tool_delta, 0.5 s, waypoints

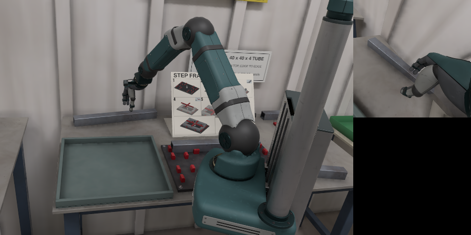R -147 631 1352, -8 100 -5, -45 1 89, 54, tips 15 13 124, 22 81 126, 4 81 126. Base. Camera 1606, 5 44 90, 99 -11 0

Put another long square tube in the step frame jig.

R522587505499504504501t501499500m500500500 B500500500
